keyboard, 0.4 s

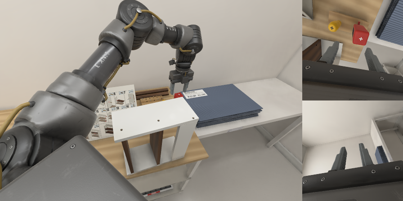R 604 376 -302, 73 0 69, 0 100 0, 32. L 149 427 550, 0 100 0, 96 1 28, 66. Base. Head 38 42. Camera 696, 0 67 74, 100 0 0

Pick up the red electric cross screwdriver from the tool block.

L> d1 f13 w11 q2
